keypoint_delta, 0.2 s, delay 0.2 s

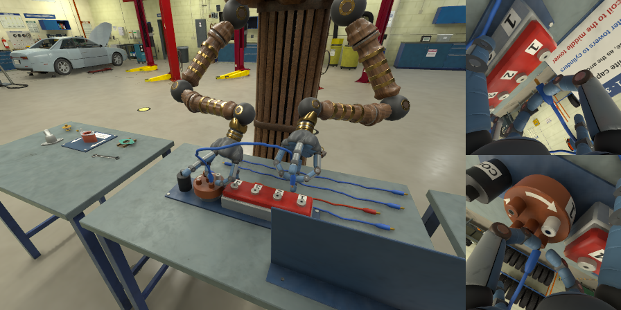R -84 493 638, -43 81 -41, 69 0 -72, 18, tips 0 -19 161, 142 0 161, 0 19 162, -144 0 159. L 189 432 561, -31 63 -71, 92 1 -40, 10, tips 0 14 162, 115 0 177, 0 -15 163, -116 0 176. Base. Camera 592, -1 51 86, 100 2 0

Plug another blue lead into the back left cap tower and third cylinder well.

R501499500492500509507501492t500492503i504500496m500503501r492500492 L500500500491500503509500496t500485487i500500500m500523480r499500500 B500500500
